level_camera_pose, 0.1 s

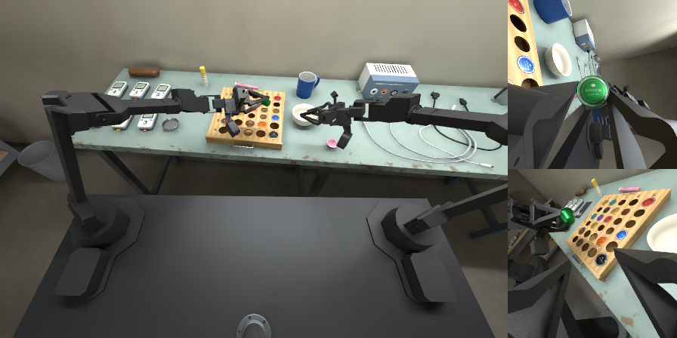R 180 477 533, -79 44 42, 59 36 72, 55. L 30 469 589, 95 15 26, 25 -86 -44, 36. Camera 1493, 0 84 55, 100 0 0
R545619383421544542559536572055 L508617397595515526525414456036

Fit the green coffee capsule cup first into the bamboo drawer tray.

R550622383428555542565533569055 L508619399594524524533420450031
